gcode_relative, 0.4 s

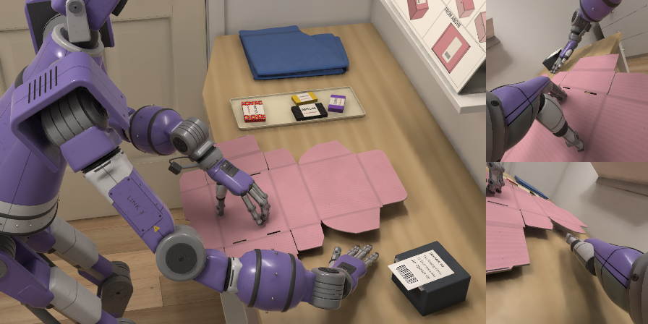R 588 -268 726, 16 25 -95, 64 71 29, 28, tips 56 104 74, 27 139 102, 4 154 102, -17 142 101. L 400 -41 771, 15 -12 -98, -76 62 -20, 94, tips 16 8 124, 21 -101 126, 4 -101 125, -12 -102 122. Base. Camera 143 -1427 2023, 15 78 -61, 98 -18 0

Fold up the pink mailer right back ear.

T1 G91 G1 X7.2 Y52.4 Z-9.5 A1.2 B-1.0 C0.0 S28.5
T1 M100 (index) -0.1 2.8 -2.7
T1 M100 (ring) 0.7 -1.8 1.8
T2 G91 G1 X0.0 Y0.0 Z0.0 A0.0 B0.0 C0.0 S93.2
